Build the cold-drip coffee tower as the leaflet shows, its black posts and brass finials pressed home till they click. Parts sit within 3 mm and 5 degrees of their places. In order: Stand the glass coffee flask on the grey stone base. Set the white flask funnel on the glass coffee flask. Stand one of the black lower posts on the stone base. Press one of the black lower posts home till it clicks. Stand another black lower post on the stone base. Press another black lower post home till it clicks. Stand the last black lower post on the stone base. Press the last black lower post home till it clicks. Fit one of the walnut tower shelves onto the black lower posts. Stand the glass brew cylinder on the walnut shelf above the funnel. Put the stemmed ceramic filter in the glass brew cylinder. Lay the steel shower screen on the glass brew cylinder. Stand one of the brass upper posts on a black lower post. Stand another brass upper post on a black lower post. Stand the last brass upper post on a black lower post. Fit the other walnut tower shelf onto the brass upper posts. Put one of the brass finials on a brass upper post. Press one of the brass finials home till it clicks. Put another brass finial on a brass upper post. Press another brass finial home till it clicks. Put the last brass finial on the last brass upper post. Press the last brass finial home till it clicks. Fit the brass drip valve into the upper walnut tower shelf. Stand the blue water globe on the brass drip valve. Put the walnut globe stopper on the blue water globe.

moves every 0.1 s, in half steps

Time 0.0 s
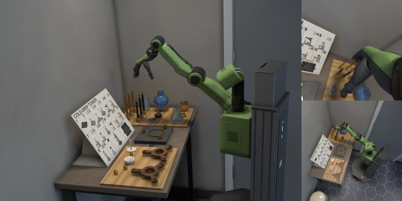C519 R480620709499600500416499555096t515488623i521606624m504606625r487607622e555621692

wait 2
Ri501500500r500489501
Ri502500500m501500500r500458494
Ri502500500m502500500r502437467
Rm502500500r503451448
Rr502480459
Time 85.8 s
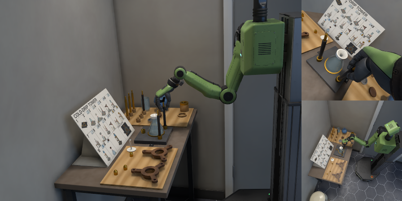C519 R506660680500600500400500499009t515532624i524556626m507556626r490540566e594646677

Rt500505499i500499499m500498498
Rt501513497i499497498m499495497r500500498
Rt501515496i499496498m499494497r500500497
R500498500t501512496r500500497
R500494500i499495498m500493497r500500497
R498490499r500500497
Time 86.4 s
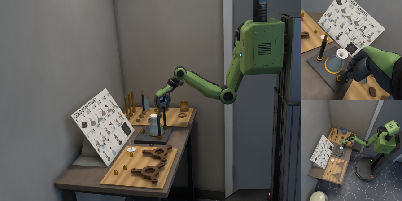C519 R506660680501600500400501499006t515535624i524556625m506556625r490540562e594646677

R498490499t501512496i498494498r500500497
R500490500t502514495i498494498m500492496r500500497
Rt502516495i498493498r500501497
Rt502517494m499491495
Rt501513496i499494498m499493497
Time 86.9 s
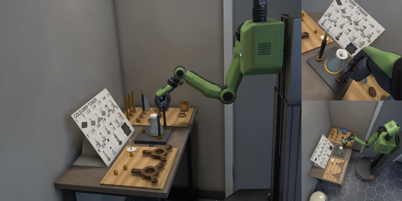C519 R506660680501600500400501499005t515535624i524556625m506555626r490541557e594646677

Rt500504499i500498499m500498499r500499501
Rt500499500i500501500m500501500
Rt500498500i500503500m500502500
R500496500t500497500i500504500m500504500
R500486500t500497500i500504500m500505500
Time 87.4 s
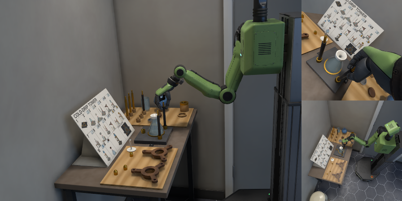C519 R506658680500600500400500499013t515531625i524559625m507559626r490540558e593645677

R502470501t500491500i500511500m500512500r500500504
R502450501t500493500r500500505
R499436502r500500505
R493432512500506500500r500500504
R486434529498514499500m500500499
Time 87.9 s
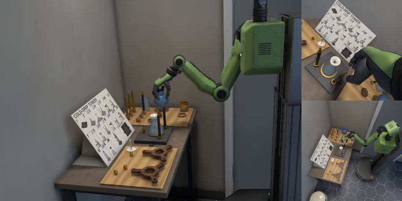C519 R505643682500600499400500502031t514524625i524569625m507570626r490540565e585642679

R478440544498520499500
R473450555500522500500
R474462551501520498500
R478470542501516498500
R485478531500512500500
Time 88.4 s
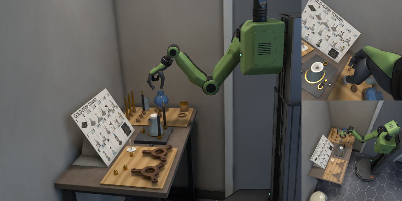C519 R498631695501600499402501520031t514524625i524569625m507569625r490540566e574635689

R489486524501508502500
R494492513502504501500
R499496504500502500500
R500500500
hold
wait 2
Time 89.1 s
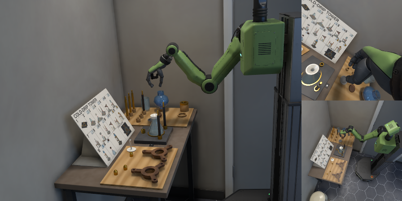C519 R497630697500600499403500523031t514524625i524569625m507569625r490540566e572633692

R500504500
R500514500e500514500
R500528500e498530499
R500540500e500540500
R500548500e504544499
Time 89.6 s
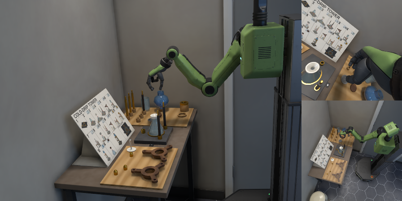C519 R497636697500600499403500523031t514524625i524569625m507569625r490540566e572639692

R500550500e504544499
R500546500e502544499
R500540500e500542500
R500538500e498540499
R500538500e500540500
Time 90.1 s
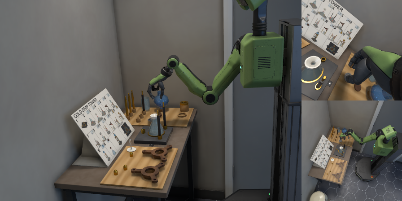C519 R497648697500600499403500523031t514524625i524569625m507569625r490540566e573651692

R501540498e500540500
R501540498e500540500
R500540500e500540500
R500532500e496536501
R500520500e491528502
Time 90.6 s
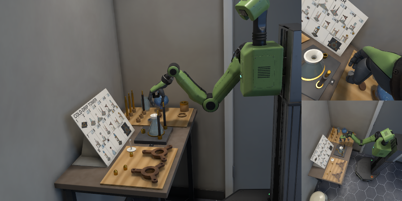C519 R497659697500600499403500523031t514524625i524569625m507569625r490540566e573662692

hold
hold
hold
hold
hold
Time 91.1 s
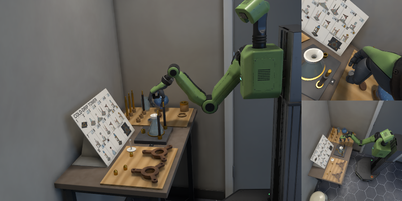C519 R497660697500600499403500523031t514524625i524569625m507569625r490540566e572663692

R491496516500506500500
R480486536502512501500
R469478554502518501500
R463472569500522500500
R458468580500524500500
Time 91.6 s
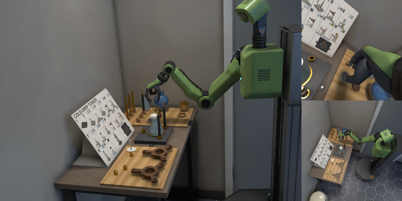C519 R491655708500600500406500535031t514524625i524569625m507569625r490540566e567657699

R456464588500526500500
R459464591500524500500
R461466593502522501500
R464470596501520502500
R469474593501518502500
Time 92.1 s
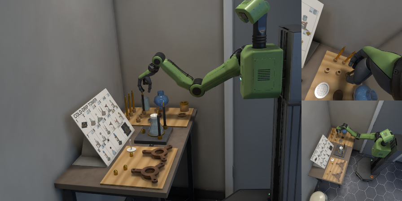C519 R480646733501600500416501555031t514524625i524569625m507569625r490540566e558642712

R473484584501516502500
R479492571501512502500
R488502553500508500500
R493508535500506500500
R497506518
